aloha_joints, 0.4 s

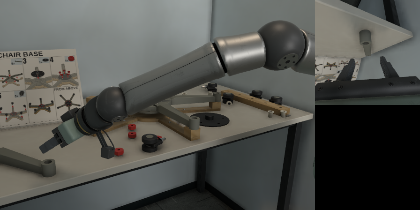R joints -63 71 -37 56 -17 19 67, 692 533 100, 81 13 -57, -16 99 1, 60. Torso joints 459. Camera 75 974 427, 54 -79 -30, -82 -57 1
[-1.096, 1.232, -0.649, 0.971, -0.301, 0.339, 1.169, 0.55, 0.459]

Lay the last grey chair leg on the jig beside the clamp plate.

[-1.068, 1.274, -0.638, 0.916, -0.297, 0.343, 1.165, 0.55, 0.459]
